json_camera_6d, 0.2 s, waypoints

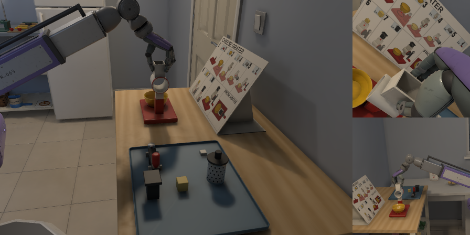R -55 -181 1000, -4 89 46, 97 -7 22, 33, tips 15 19 122, 20 67 123, 4 66 123, -12 60 120, -28 62 108. Base. Camera 509, 3 -89 -46
{"arm": {"position": [-0.055, -0.181, 1.000], "rotation": [-0.230, -0.459, 0.858, 0.972, -0.074, 0.221], "gripper": 0.033, "thumb": [0.015, 0.019, 0.122], "index": [0.020, 0.067, 0.123], "middle": [0.004, 0.066, 0.123], "ring": [-0.012, 0.060, 0.120], "little": [-0.028, 0.062, 0.108]}, "base": [0.000, 0.000, 0.000]}

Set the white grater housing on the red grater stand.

{"arm": {"position": [-0.055, -0.184, 0.999], "rotation": [-0.230, -0.459, 0.858, 0.972, -0.074, 0.221], "gripper": 0.034, "thumb": [0.015, 0.018, 0.122], "index": [0.020, 0.068, 0.123], "middle": [0.004, 0.067, 0.123], "ring": [-0.012, 0.061, 0.120], "little": [-0.028, 0.062, 0.108]}, "base": [0.000, 0.000, 0.000]}
